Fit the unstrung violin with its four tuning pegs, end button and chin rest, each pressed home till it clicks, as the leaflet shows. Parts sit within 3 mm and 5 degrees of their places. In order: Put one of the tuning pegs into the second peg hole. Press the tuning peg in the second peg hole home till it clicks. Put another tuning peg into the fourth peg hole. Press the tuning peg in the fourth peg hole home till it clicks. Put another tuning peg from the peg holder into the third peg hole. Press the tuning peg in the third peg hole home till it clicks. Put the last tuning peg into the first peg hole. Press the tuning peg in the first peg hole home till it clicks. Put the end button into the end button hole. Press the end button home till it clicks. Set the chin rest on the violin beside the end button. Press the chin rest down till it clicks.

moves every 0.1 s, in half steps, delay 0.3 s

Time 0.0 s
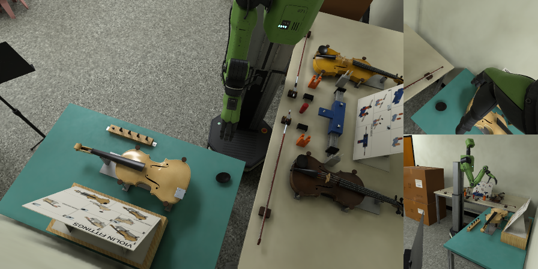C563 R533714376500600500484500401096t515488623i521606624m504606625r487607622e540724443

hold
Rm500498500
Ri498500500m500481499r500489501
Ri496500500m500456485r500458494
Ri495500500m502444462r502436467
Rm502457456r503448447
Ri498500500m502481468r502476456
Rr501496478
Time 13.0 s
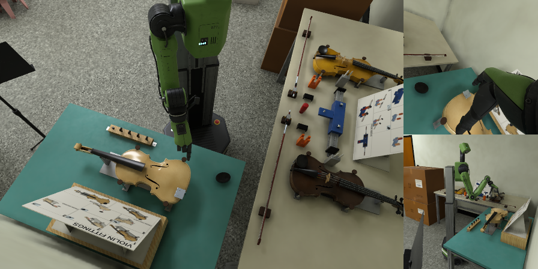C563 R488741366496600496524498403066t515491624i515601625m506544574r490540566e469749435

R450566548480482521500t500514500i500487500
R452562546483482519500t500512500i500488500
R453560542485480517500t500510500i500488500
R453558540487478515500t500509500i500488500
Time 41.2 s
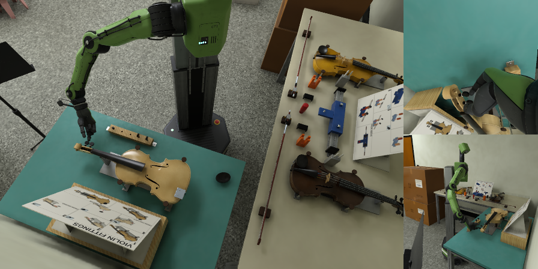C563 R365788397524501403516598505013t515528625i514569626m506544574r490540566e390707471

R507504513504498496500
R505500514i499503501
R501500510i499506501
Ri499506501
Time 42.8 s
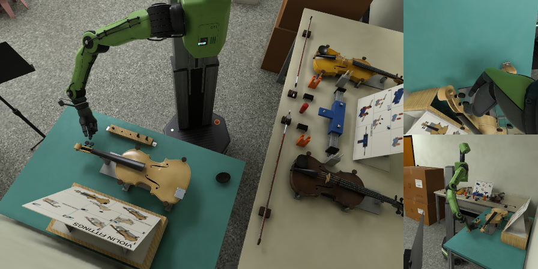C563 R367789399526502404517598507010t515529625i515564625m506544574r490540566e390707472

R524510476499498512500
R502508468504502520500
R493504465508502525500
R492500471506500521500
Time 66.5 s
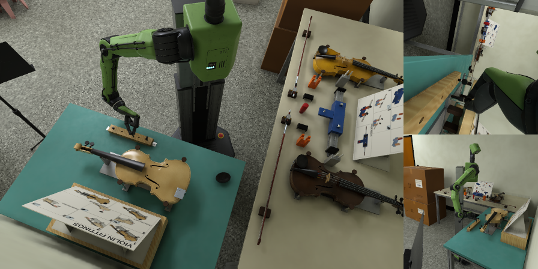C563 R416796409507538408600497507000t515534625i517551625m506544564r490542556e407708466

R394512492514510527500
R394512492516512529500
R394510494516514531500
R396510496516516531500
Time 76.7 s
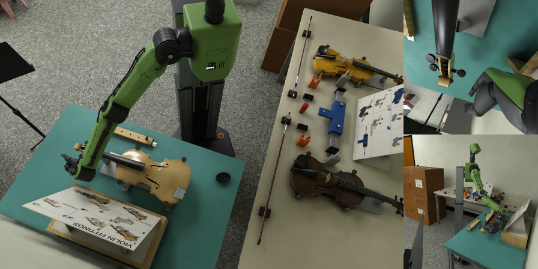C563 R345784368417506556497599486011t515529625i515565625m507544574r490541565e416723397

R419500530487464511500
R427502532485464507500
R439506537486462503500
R452510546488462497500
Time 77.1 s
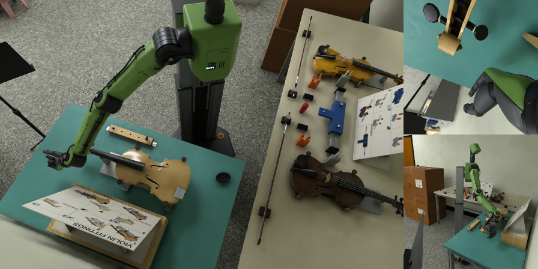C563 R327783371407500537491597477011t515529625i515565625m507544574r490541565e409720407

R470516552491462491500
R488524553495464484500
R504530554498468478500
R516534553498470476500
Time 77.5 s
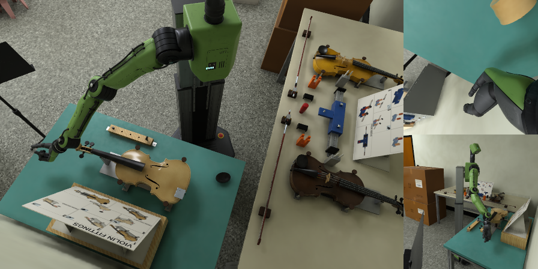C563 R311783379400500508497593464011t515529625i515565625m507544574r490541565e403715419

R526532550500472472500
R534530549502474472500
R541528545502474472500
R547526544502474470500
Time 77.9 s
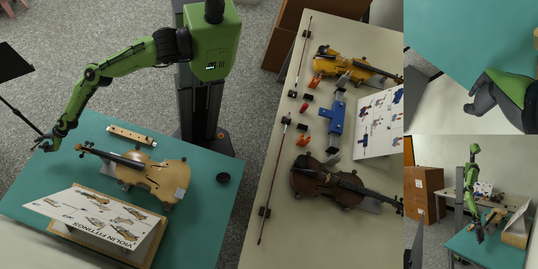C563 R310789388402511487516592463011t515529625i515565625m507544574r490541565e399710431

R555524538500474470500
R564522531500476468500
R570522524500476468500
R577520518498476468500
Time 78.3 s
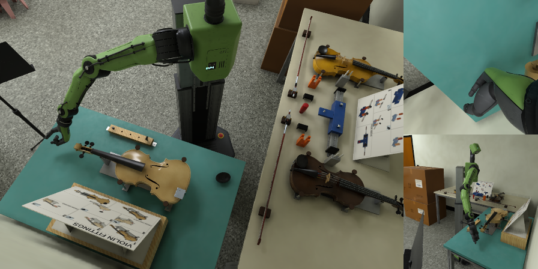C563 R319797398412534466544585471011t515529625i515565625m507544574r490541565e397706438

R583516512498476470500
R588512509498478468500
R590508505496478468500
R594504501494478467500
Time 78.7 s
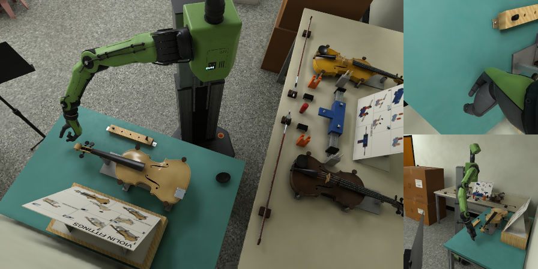C563 R334803403429552452566572481011t515529625i515565625m507544574r490541565e396703444

R596500499493478467500
R599496496491478467500
R601494496489480467500
R602492498488482469500
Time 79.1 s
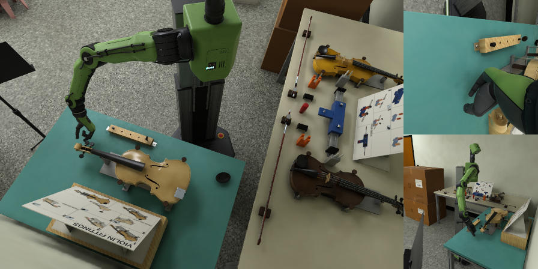C563 R354805404452564441583555491011t515529625i515565625m507544574r490541565e396700447

R606490504486482469500
R608488508484484471500
R607488512482486473500
R607486514480490472500
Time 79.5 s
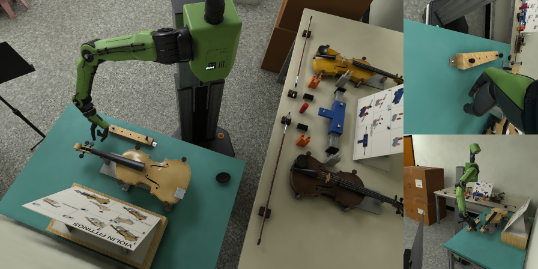C563 R376805403476568430594533501011t515529625i515565625m507544574r490541565e396699450

R607482516478492474500
R607478518478494476500
R607478518478498478500
R605478514476504478500
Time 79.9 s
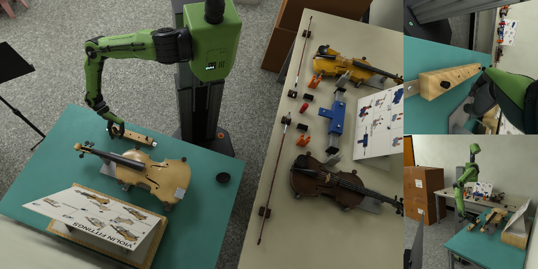C563 R400802405497561421599514507011t515529625i515565625m507544574r490541565e399701457

R594488503475510484500
R581500492479516488500
R557510486484516495500
R535514485490514497500
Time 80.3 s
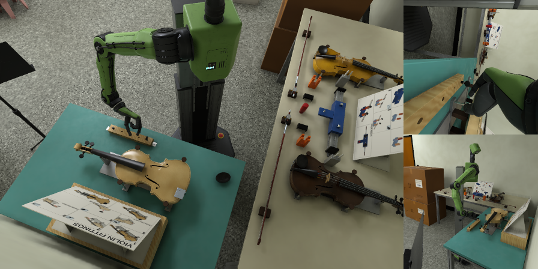C563 R423798409507546412600499507011t515529625i515565625m507544574r490541565e406705467

R517510489
hold
hold
R498500500500500500500
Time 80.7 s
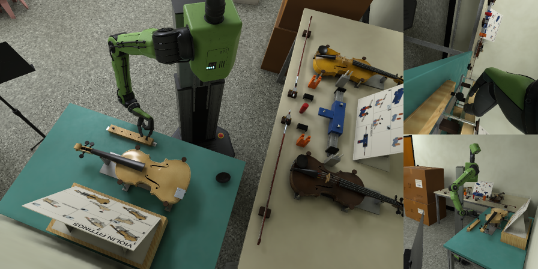C563 R435799406498535406600494496011t515529625i515565625m507544574r490541565e416713475

R500500500
hold
R500502500t500503500i500497500
R500510500500504500500t500505499
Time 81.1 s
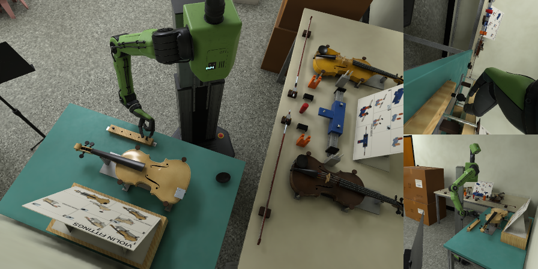C563 R436799406497535406600493495011t515529625i515565625m507544574r490541565e417714475

R500520500500508500500t500502500i500498500
R502526500500510500500t500504499i500498499
R502524498500510498500t501507498i501494498m500500498r500500499
R502514500t500501500i500499500m500499500r500500501
R502504500500502500500t500503499i500496499m500500499r500500499
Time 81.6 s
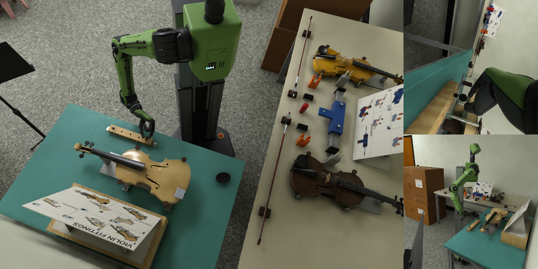C563 R436801406495534406599493492006t515532624i515563625m507544574r490541565e419716475

Rt500506498i501494498m500500497r500500497
R500500500t500501501i500500501m500500501r500500501
Rt500496502i499505502
Rt500499500i500502500m500500502r500500502
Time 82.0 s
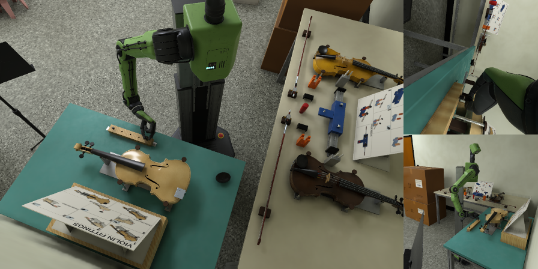C563 R436805406490534407599493487001t515535624i516560624m507543574r490541566e422719476

Rt501508498i501493498m500500497r500500498
Rt501512496i502488496r500500497
Rt500502501i500500501m500500501r500500501
Rt500499500r500500502
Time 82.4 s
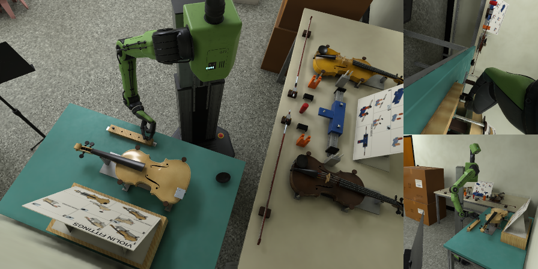C563 R436805406490534407599493487002t515535624i516561625m507543574r490541566e422719476

Rt500504499i500498499m499500500r500500499
Rt501508497i501492497m500500497r500500497
Ri501493497
Rt501509497i501493498m500500497r500500497
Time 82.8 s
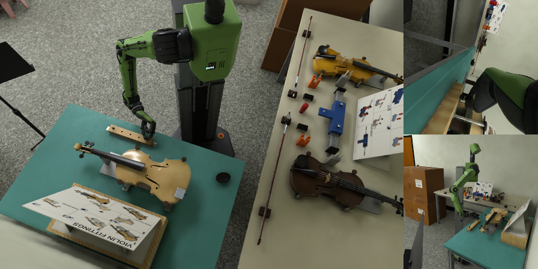C563 R436805406490534407599493487000t515538624i516558625m507543573r490541565e422719476

Rm500500497r500500497
Rm500500497
R500496500500498500500m500500497r500500497
R498478500500492500500i501492497m500500497
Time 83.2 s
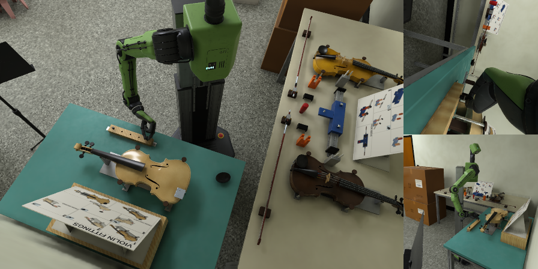C563 R436805406490534407599493487000t515539623i516557624m507544571r490541562e422719476

R494462504500484500500
R480460523502482502500m500500497r500501498
R463470543504482502500
R439482559506486504500
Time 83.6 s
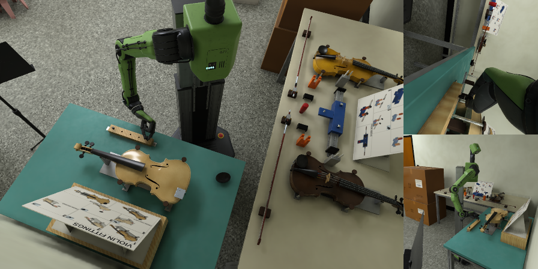C563 R436803406493534406599493490000t515539623i516557624m507544567r490541559e420717475

R423492566508490507500i501493498m500501498r500501499
R415500566509494511500
R409506561511498513500
R405508555513502515500
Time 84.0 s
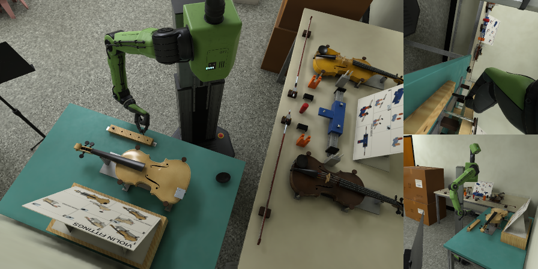C563 R428797414504537407600495502000t515539623i516557624m507544564r490542557e412708474

R404508549515502517500
R399508534517504519500
R394508520516506521500
R394506502516506523500
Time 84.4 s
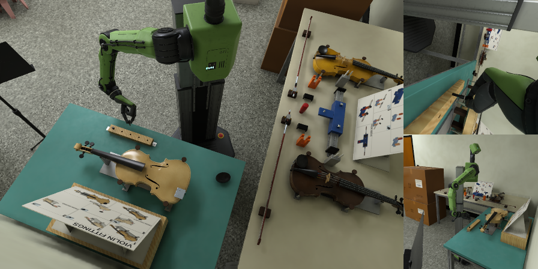C563 R409797427503545411600503505000t515539623i516557625m507545563r490542556e408705471

R395506488516508525500
R394508476516510527500
R396508468516512529500
R399508460516512531500
